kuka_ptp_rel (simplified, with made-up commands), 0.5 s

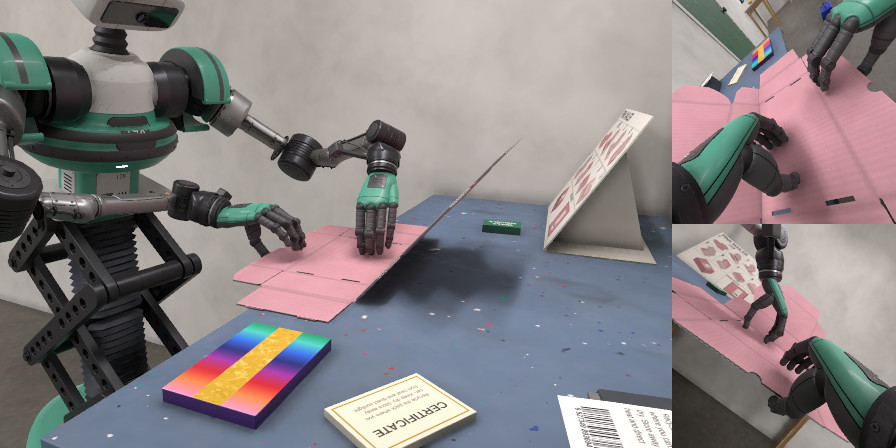R joints 72 27 -101 119 -23 -75 94, 471 84 789, 58 22 -78, 73 28 62, 50, tips 15 14 124, 21 79 126, 4 79 125, -12 80 122, -27 82 109. L joints 52 40 -29 87 76 -79 -45, 578 201 797, 2 0 -100, -40 92 -1, 50, tips 15 -14 124, 21 -78 125, 4 -78 125, -12 -80 122, -28 -82 109. Torso joints 168. Base. Camera 1110 -617 1089, -58 78 -25, 80 60 1

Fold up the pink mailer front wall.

R: PTP_REL {A1 0.04, A2 -0.13, A3 0.15, A4 -0.36, A5 0.12, A6 0.26, A7 -0.03}
R: GRIP(49.9)
L: PTP_REL {A1 0.02, A2 0.03, A3 0.02, A4 0.05, A5 0.02, A6 -0.03, A7 0.03}
L: GRIP(50.8)
L: SET_thumb({thumb_x 0.5, thumb_y -0.6, thumb_z 1.0})
L: SET_index({index_x 0.2, index_y -2.1, index_z -0.1})
L: SET_middle({middle_x 0.0, middle_y -0.4, middle_z -0.2})
